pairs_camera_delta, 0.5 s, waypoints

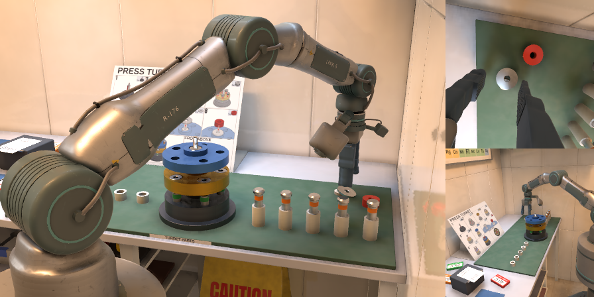R 299 78 1246, 0 95 31, -41 28 -87, 61. Base. Camera 556, -1 -94 -34

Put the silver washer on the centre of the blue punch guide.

position x=+1 y=+30 z=+13 rotation rx=-0.2 ry=+0.1 rz=-0.1 | base forward=+0 left=+0 turn_left=+0.0
